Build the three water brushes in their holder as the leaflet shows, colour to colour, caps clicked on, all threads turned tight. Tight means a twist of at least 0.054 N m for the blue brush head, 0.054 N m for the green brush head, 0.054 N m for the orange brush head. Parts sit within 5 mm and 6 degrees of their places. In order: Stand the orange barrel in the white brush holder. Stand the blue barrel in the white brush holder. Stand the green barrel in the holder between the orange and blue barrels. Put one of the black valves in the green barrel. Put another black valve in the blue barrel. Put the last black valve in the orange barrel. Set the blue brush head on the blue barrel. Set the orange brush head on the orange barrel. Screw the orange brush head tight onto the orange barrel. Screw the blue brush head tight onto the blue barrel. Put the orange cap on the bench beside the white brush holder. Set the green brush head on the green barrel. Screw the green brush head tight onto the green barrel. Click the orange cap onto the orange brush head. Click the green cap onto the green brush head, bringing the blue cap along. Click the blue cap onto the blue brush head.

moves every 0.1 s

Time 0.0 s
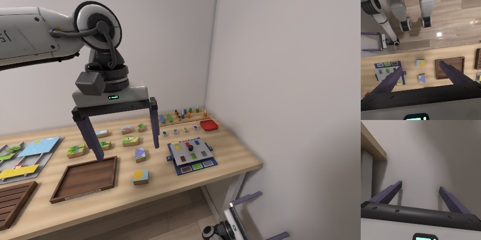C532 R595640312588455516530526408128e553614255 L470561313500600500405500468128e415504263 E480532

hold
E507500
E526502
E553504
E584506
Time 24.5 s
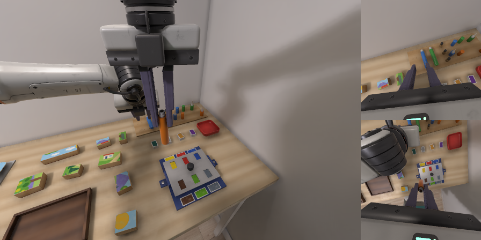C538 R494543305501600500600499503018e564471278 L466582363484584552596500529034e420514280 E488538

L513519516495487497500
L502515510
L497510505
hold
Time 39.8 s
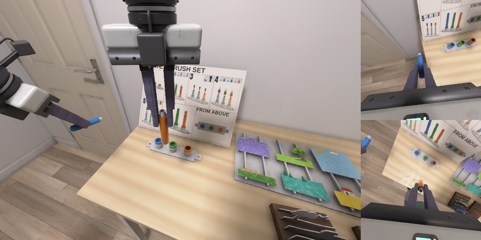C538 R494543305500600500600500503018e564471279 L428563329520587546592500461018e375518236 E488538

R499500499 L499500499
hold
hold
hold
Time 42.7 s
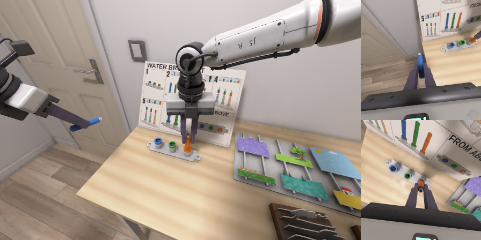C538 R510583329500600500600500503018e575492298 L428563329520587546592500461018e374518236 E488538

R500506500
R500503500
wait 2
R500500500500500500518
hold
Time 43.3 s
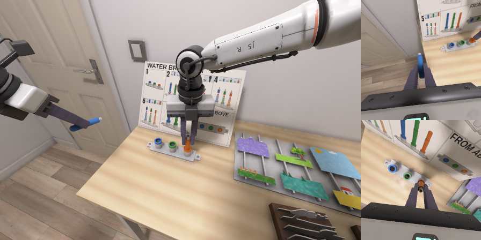C538 R510584329500600500600500503018e575493299 L428563329520587546592500461018e374518236 E488538

hold
hold
hold
hold
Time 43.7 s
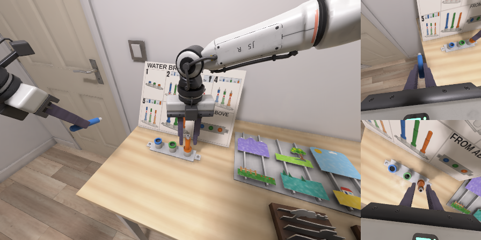C538 R510584329500600500600500503036e575493299 L428563329520587546592500461018e374518236 E488538

R500499500 L500499500501501500500
R500493500 L499496498504504498500
R500486500 L498492496507507496500
R500479500 L496486491513514492500
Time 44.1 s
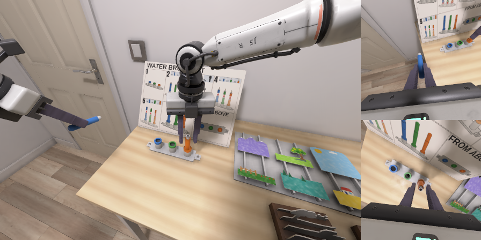C538 R510582329500600500600500503036e575492298 L428562329523584549590500457018e373520232 E488538

R498475499501499500497 L494481488518520489500
R488473497504491500500 L492479485519522486500
R476472495508483501500 L492479484518523484500
R467471493510478502500 L491479484518523482500
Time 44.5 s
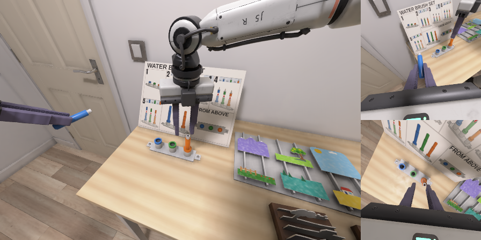C538 R507571328499600504599500512036e574487295 L425554323552564557574499433018e368530214 E488538

R462469491511475503500 L491478484517523480500
R460469491511473504500 L492478484515524479500
R459469491511473506500e492490492 L493479484513524478500
R459470491510473507500 L493479484511523477500
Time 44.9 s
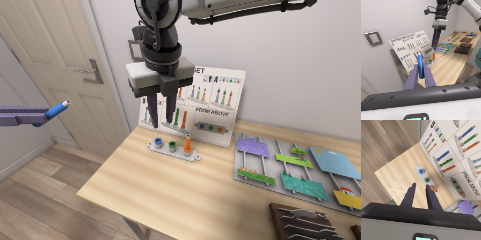C538 R488556324488597521585500553033e569482291 L420544315587526541543499410018e368534213 E488538

R458470491509473508500 L493480483509521478500
R458471491508474509500 L494486487506517483500
R459471491508474510500 L497493491503511489500
R458471491507473511500 L499498495501506494500
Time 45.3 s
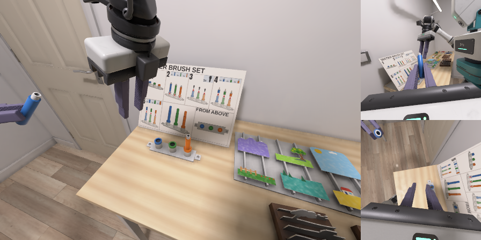C538 R470543319466591524557499582033e567483292 L417538310598499519519500402018e369537224 E488538

R457472490505473512500
R457473491504473512500
R457473491503474512500
R456475490502474513500e479519513
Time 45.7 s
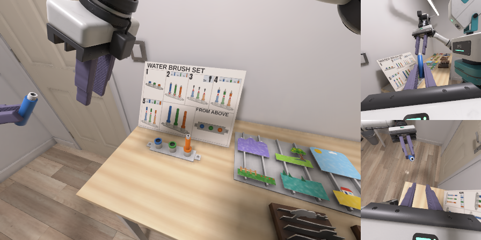C538 R451530315444582511520500598033e562489297 L417538309599497517517500401018e369538225 E488538

R456478490501474513500 Le499496500
R460485492500477511500
R468493494500482509500
R479501496500490505500 L500500500
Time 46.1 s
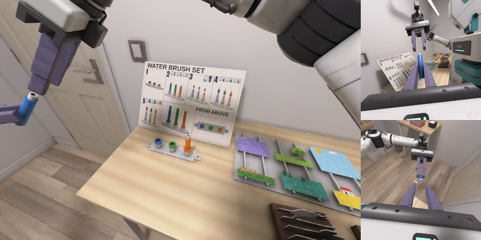C538 R434524312431572490486500599033e550499302 L417538309598497517517500401018e369537225 E488538

R489505498
R495504498
hold
hold
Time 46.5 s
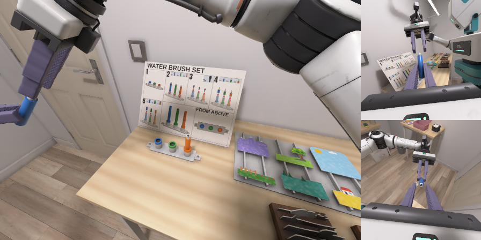C538 R431525311431571488483500599033e547500302 L417538309598497517517500401018e369537225 E488538

hold
R496504501
R491509501
R487513499
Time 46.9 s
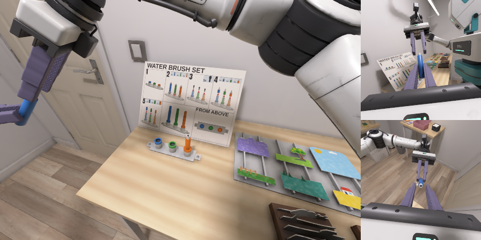C538 R428528311431571488483500599033e545501302 L417538309598497517517500401018e369537225 E488538

R485515498
R487514498
R490511499501500500481
R494506499
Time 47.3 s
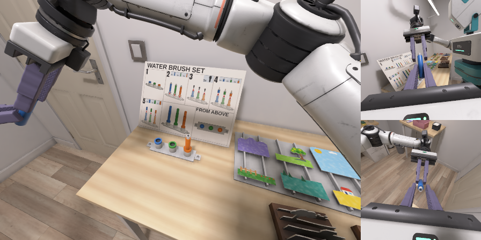C538 R423533310431571488483499599033e541504302 L417538309598497517517500401018e369537225 E488538

R497503499
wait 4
R500500500500500500495
hold
hold
L500500500501500500516
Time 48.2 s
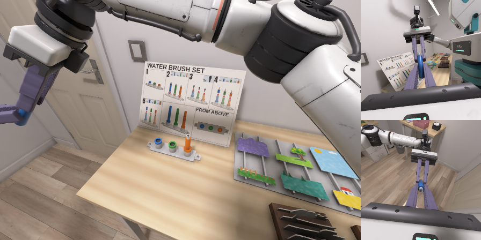C538 R423534310431571488483499599018e540504302 L417538309598497517517500401018e369537225 E488538

hold
hold
hold
hold
hold
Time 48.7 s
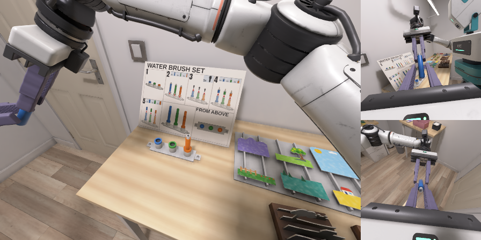C538 R423534310431571488483499599018e540504302 L417538309598497517517500401034e369537225 E488538

R503500502500500499500 L497500499
R509502504500500497500 L492500498
R518506509501500494500 L487500498
R529513514502500490500 L482501497
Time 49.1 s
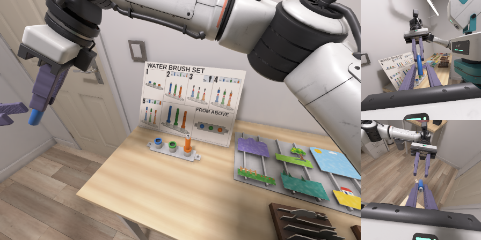C538 R428535313435576489483499599018e542503302 L413538308598497517517500401034e369537225 E488538

R536519517502500487500 L487505503499496504500
R539522519502500486500 L500511514497488510500
R540522519503500485500 L512515524495481515500
R541523519503500484500 L519520530492476518500
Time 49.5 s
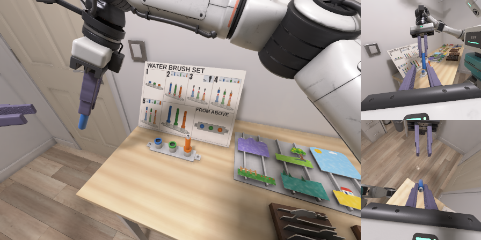C538 R445545321453588492483499599018e546503303 L414543316592514536537499407034e368536219 E488538

R540523518503500484500 L521522532490474520500
R539524519502500485500 L522522532489473519500
R538523519502500486500e504498500 L521520531488474517500
R535522517502500487500 L520518528488477514500e502486513
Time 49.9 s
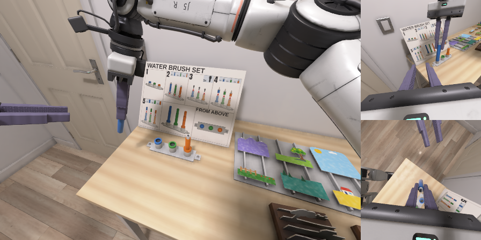C538 R462555329473596495483500598018e549502304 L424552329565545561569499428034e368533213 E488538

R532520515503500488500 L519517526488478512500e503481522
R532521515503500487500 L519518526487478511500
R533522516502500487500 L519518525486478510500
R531523515502500488500 L513515520488482508500
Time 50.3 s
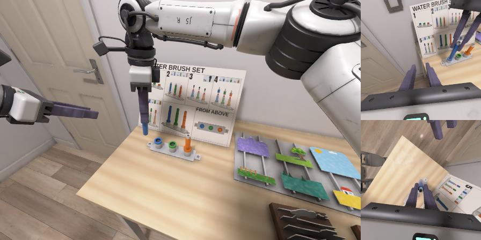C538 R476564336491600498483500598018e550503304 L432560340536566566588500452034e371523227 E488538

R526521513502500489500 L507511513492487505500
R515517507502500493500 L502506506496492502500
R505514502 L500503502
R501511500
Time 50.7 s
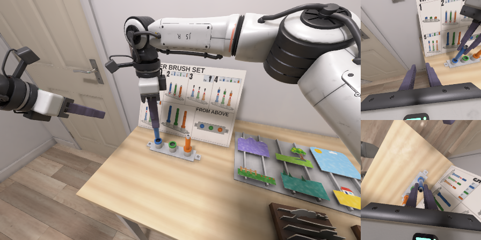C538 R482571339500600501483499598018e550505305 L433562342527571565592500461034e374518235 E488538

R500507500
R499503500
hold
hold
R500502500499500499500
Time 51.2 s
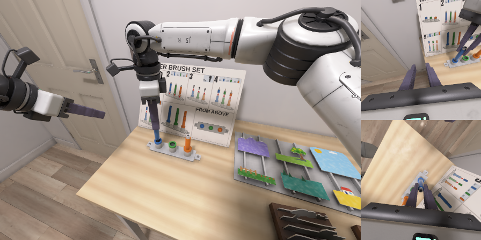C538 R482573339499600501483499598018e550506306 L433562342528570565592500461034e374518235 E488538

R500505500
R500510500500500499500 L500500500
R500514500
R500516500
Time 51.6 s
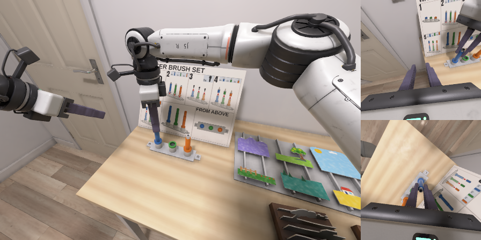C538 R482577339501600500483500598018e549508306 L433562342528570565592500461034e374518235 E488538

R500517500
R500514500
R500510500
R500506500
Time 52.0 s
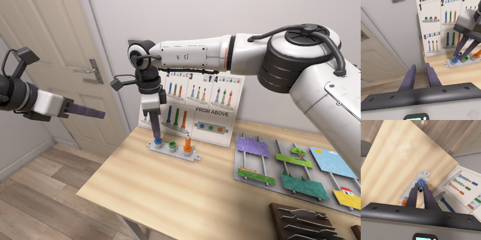C538 R482583339501600500483500598018e549511307 L433562342528570565592500461034e374518235 E488538

R500503500
hold
hold
R500501500500500500518
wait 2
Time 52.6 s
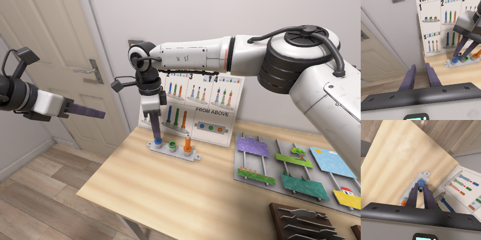C538 R482583339501600500483500598020e550511307 L433562342528570565592500461034e374518235 E488538

hold
hold
hold
R500496500
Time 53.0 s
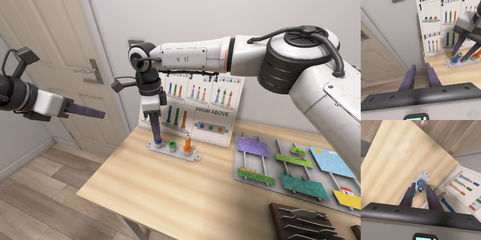C538 R482584338501600500483500598036e550511307 L433562342528570565592500461034e374518235 E488538

R500490501
R500482501
R500477500
R502476501500509502497
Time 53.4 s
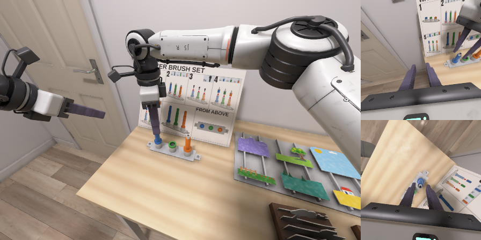C538 R482575339500600500484500599036e549508306 L433562342528570565592500461034e374518235 E488538

R505478504499525506500
R508481507500537510500e527484497
R509482509502542511500
R510482510504543511500
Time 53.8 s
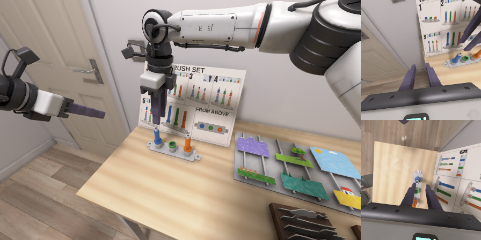C538 R485567342487599506539500592033e559502305 L433562342528570565592500461034e374518235 E488538

R511483510505543510500
R511484511507542509500
R511485511508541507500
R510489509507534505500
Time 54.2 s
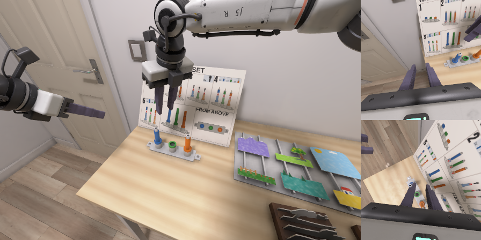C538 R490560347485595526585500553033e569493300 L433562342528570565592500461034e374518235 E488538

R507495506505524503500
R504499504503513502500
R502501502501505501500
R501500501
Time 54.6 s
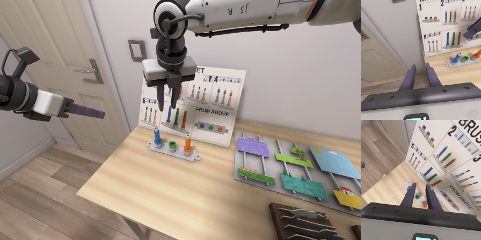C538 R492560348487594532593500537033e570490297 L433562342528570565592500461034e374518235 E488538

hold
hold
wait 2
B499500505
B498500513
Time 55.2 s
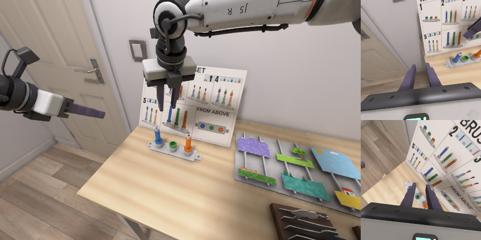C538 R492560348487594532593500537033e570490297 L433562342528571565592500461034e374518236 E488538

B496500522
R499500499 L499500499 B494500530
B493500538
B491500546
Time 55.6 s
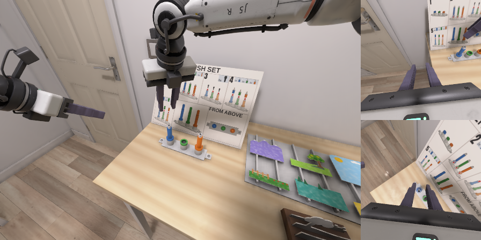C538 R492560348487594532593500537033e571490297 L433562342528570565592500461034e374518238 E488538

R499500500 B490499554
L499500499 B489499560
B488499566
B487499571
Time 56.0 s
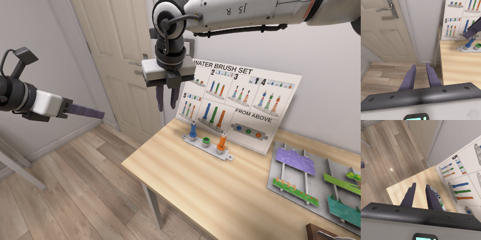C538 R492560348487594531593500537033e571490296 L433562342528570565592500461034e374518239 E488538

B486499575
B486499578
B485499580
R499500500 B485499581
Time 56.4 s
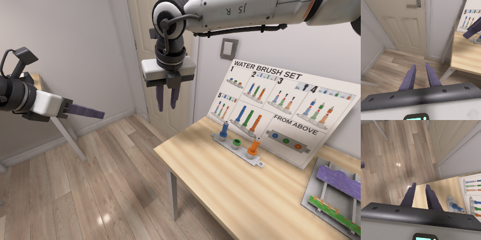C538 R492560348487594531593500537033e572490296 L433562342528570565592500461034e375518239 E488538

B485499581
B486499580
L500500500 B486499578
B486499576
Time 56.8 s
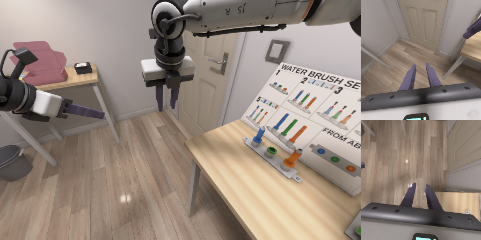C538 R491560348487594531593500537033e569490297 L433562342528570565592500461034e374518234 E488538

B486499572
B487499567
R501500500 B489499562
B490500555
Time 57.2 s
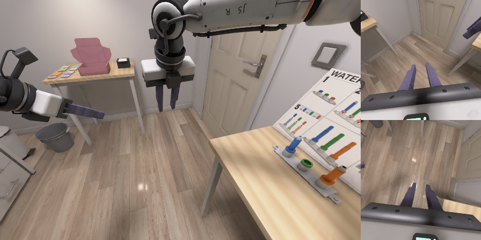C538 R491560348487594532593500537033e571490297 L433562342528570566592500461034e374518238 E488538

R501500501 L501500501 B491500548
B493500541
B494499533
B496500524
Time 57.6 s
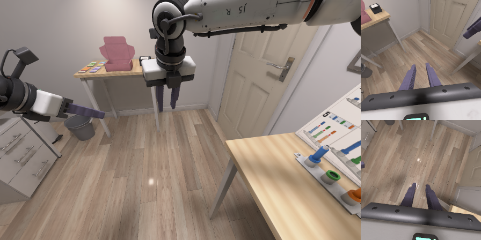C538 R492560348487594532593500537033e570490297 L433562342528570565592500461034e374518236 E488538

R501500500 B497500515
R501500500 L501500501
B497500501
B491500500
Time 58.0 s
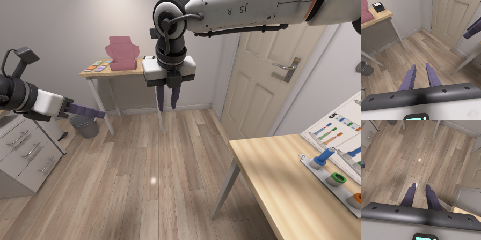C538 R492560348487594532593500537033e569490297 L433562342528571565592500461034e374518235 E488538

B483500500
B476500500
B469500500
B463500500
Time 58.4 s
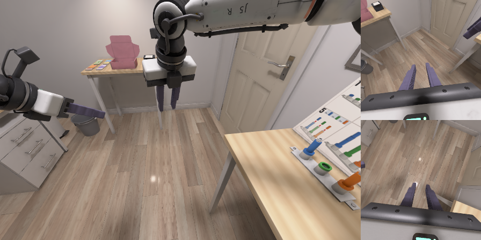C538 R492560348487594531593500537033e569490299 L433562342528571565592500461034e374518237 E488538

B457500500
B451500500
B446500500
B442500500
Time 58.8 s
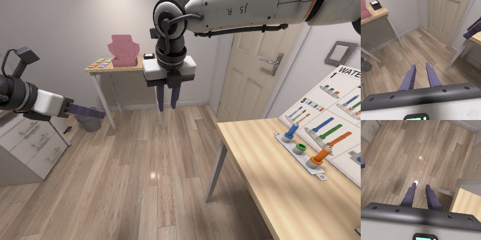C538 R492560348487594532593500537033e569490301 L433562342528570565592500461034e373518238 E488538

B438500500
B434500501
B432500501
B430500500
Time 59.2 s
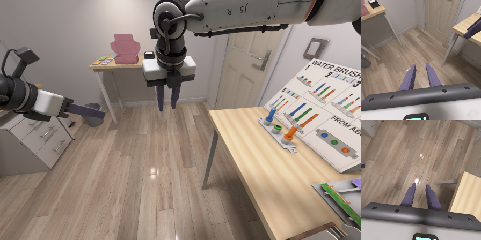C538 R492560348487594532593500537033e570490298 L433562342528570565592500461034e374518235 E488538

B429500500
B428500500
B429500500
B430500500
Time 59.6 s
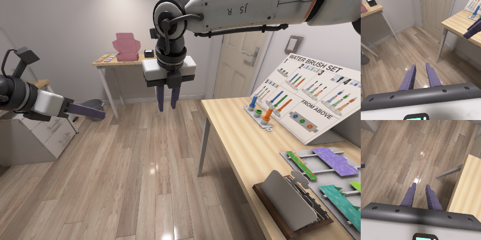C538 R492560348487594532593500537033e569490301 L433562342528570565592500461034e373518239 E488538

B432500500
B434500500
B437500500
B440500500
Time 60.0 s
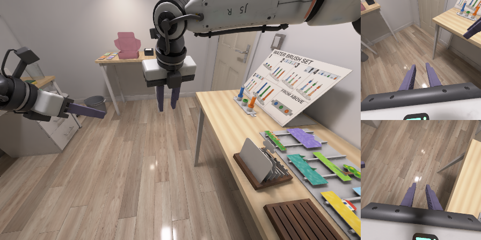C538 R492560348487594532593500537033e569490301 L433562342528570566592500461034e373518238 E488538

B445500500
B450500500
B456500500
B462500500
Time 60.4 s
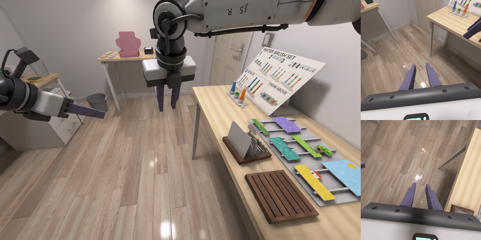C538 R492560348487594532593500537033e569490300 L433562342528570566592500461034e374518237 E488538

B468500500
B474500500
B481500500
B489500500
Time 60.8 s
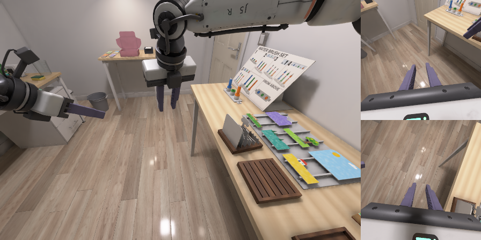C538 R492559348487594532593500537033e569490298 L433562342528570566592500461034e374518235 E488538

hold
B500500498
B500500493
R501500500 B499500488
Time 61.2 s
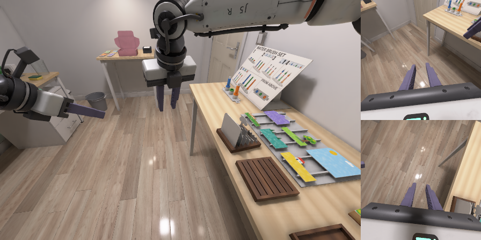C538 R492560348487594532593500537033e570490297 L433562342528570565592500461034e374518235 E488538

B499500483
B500500478
L501501501 B500500472
B500500468
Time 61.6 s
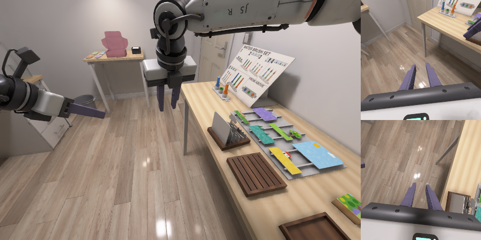C538 R492560348487594532593500537033e570490297 L434562342528570565592500461034e374518235 E488538

R501500500 B500500463
B500500459
B500500454
B500500450
